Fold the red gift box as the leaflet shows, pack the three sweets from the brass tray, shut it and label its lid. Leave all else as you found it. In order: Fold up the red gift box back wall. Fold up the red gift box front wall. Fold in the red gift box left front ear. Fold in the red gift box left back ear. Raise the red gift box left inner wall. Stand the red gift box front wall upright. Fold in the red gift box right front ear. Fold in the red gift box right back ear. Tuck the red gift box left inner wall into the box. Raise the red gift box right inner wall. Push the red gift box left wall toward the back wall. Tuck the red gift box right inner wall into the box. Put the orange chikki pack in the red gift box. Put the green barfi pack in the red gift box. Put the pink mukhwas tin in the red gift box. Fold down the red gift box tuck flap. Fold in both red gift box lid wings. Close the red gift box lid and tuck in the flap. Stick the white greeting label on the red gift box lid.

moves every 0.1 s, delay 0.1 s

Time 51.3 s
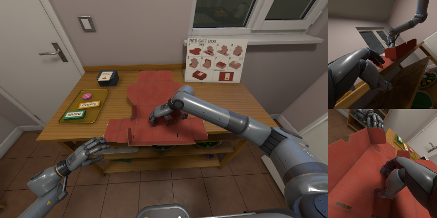C547 R498633350500600501400500506054t517513623i527583624m506584624r484585621e591588295 L431639312564551558462586467064t517497624i527416625m506416625r484416621e397598202 E496547

L507512495511494487500t500498500r500503500
L506521498511495488500t501486499i499510499m500505499
L505531503510497489500t500498500i500501500m500502500
L505529513507499492500t500498500i500501500
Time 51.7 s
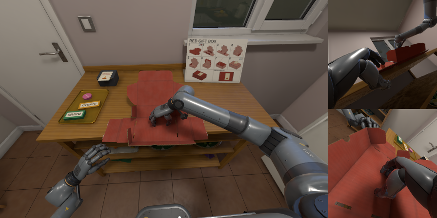C547 R498633350500600501400500506054t517514623i527583624m506584624r484585621e591588295 L433647311566527570481596481047t517486623i526423624m506420624r484418621e408610206 E496547

L504521523503500496500t500502500i500496500
L502511527501500499500
L502504526i500498500
L502501517
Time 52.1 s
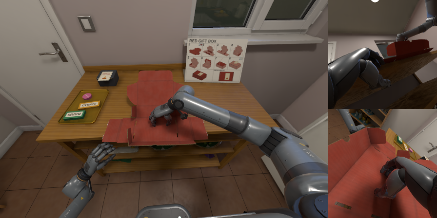C547 R498633350500600501400500506054t517513623i527583624m506584624r484585621e591588295 L435652320567521571485598485052t517488624i527420624m506419625r484419621e411615218 E496547

hold
hold
hold
hold
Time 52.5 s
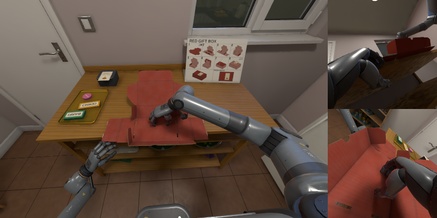C547 R498633350500600501400500506054t517513623i527583624m506584624r484585621e591588295 L435652322567522571485598484052t517488623i527419625m506419625r484419621e411615219 E496547

L499493502499500501500
L497484502498501502500
L497480502496502503500
L497479503494504505500
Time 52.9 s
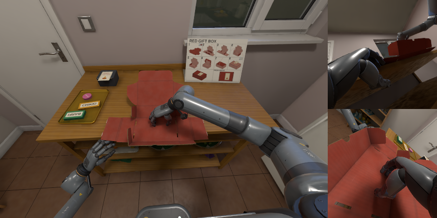C547 R498633350500600501400500506054t517513623i527583624m506584624r484585621e591588295 L434646322568526569482597482052t517488623i527419625m506420625r484419621e408613215 E496547

L498479504493505507500
L498481505493506508500
L498481507492508509500m500498500
L499480508491510510500
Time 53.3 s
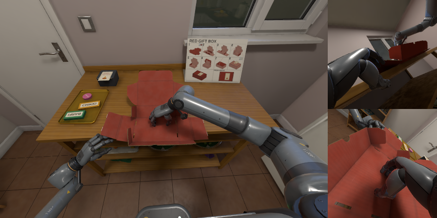C547 R498633350500600501400500506054t517513623i527583624m506584624r484585621e591588295 L433638322570541559468591474051t517488623i527419625m506420625r484419621e398605213 E496547

L500480509491511511500
L501480511491512512500
L503479513492512512500
L506479514493512512500
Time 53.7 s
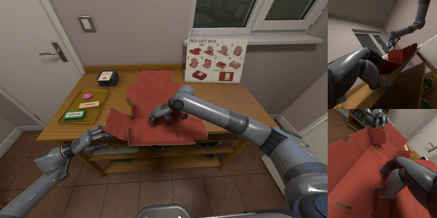C547 R498633350500600501400500506054t517513623i527583624m506584624r484585621e591588295 L434629325569560540447580471052t517488623i527419625m506419625r484419621e385592221 E496547

L509479514494513512500
L510478515494513512500
L515476515494512512500
L522475513495512513500
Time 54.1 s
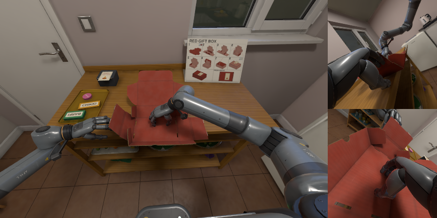C547 R498633350500600501400500506054t517513623i527583624m506584624r484585621e591588295 L438619330562575521429566476052t517488623i527419625m506419625r484419621e378580235 E496547

L531474511496512513500
L539476510496511513500
L546487508497510514500
L548499507498508515500
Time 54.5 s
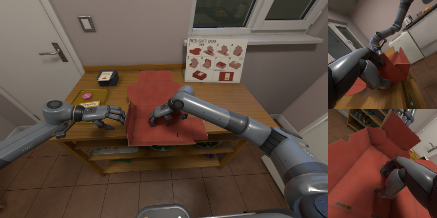C547 R498633350500600501400500506054t517513623i527583624m506584624r484585621e591588295 L454610332547588507413548487052t517488623i527420625m506419625r484419621e377572251 E496547

L538508506498505513500
L524512504499502509500
L506507502500500501500m500501500
L490500501500498495500
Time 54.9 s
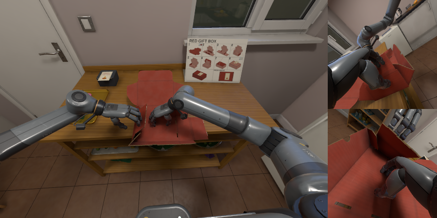C547 R498633350500600501400500506054t517514623i527583624m506584624r484585621e591588295 L464613333536593504407537490052t517488623i527420625m506418625r484419621e379571259 E496547

L477497501501497490500i500498500
L470499500502496486500e496513471
L465509499503494486500
L462518497503493487500
